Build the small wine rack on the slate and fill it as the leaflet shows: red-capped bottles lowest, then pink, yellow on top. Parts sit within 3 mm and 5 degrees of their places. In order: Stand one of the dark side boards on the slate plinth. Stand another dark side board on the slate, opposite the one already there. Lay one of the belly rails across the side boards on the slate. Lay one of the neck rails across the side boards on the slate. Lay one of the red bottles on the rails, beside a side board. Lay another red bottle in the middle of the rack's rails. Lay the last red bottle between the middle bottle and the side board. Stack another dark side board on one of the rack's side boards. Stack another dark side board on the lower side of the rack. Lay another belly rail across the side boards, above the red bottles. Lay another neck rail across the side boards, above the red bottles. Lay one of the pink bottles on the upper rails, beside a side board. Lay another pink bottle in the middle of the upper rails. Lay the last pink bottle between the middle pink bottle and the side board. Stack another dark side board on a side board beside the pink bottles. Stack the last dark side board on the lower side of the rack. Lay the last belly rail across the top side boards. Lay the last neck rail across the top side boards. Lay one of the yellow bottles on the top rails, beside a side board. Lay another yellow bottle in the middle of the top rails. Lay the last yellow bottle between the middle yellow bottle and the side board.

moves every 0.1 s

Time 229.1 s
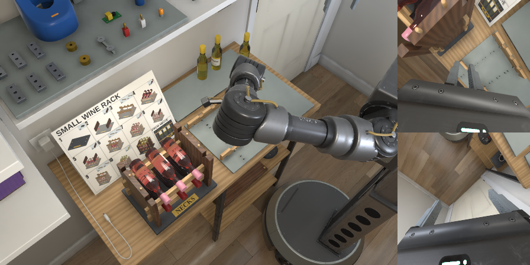C557 R651733553500600500401500486110e710645548 L519752415475597499517506598022e523658364

L523526515499479503500
L523525515499479504500e503506554
L524525515499480504500e508503557
L524525515499480504500e510508555
L524525514500480504500e511517551
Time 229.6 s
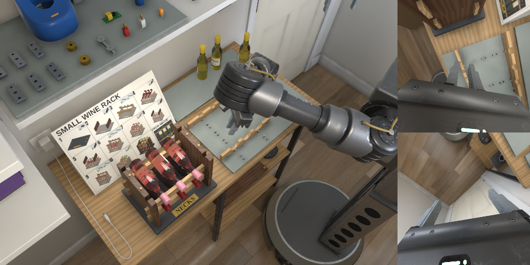C557 R651733553500600500401500486110e710645548 L531765423471595487481507598022e526663392

L523525514500480505500
L523525514500480506500e516521550
L523525515500480506500e522516552
L522525514500482506500e522516546
L520523513500484506500
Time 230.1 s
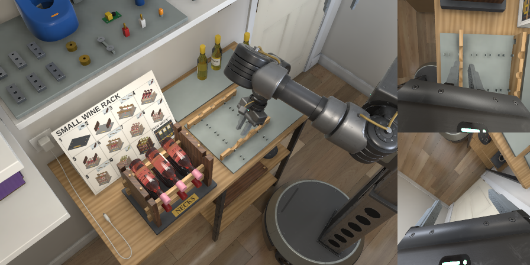C557 R651733553500600500401500486110e710645548 L543778430468592477448504585022e535672416

L517520510500487505500
L512516507500490504500
L507511504500494502500
L504507502500496501500
hold
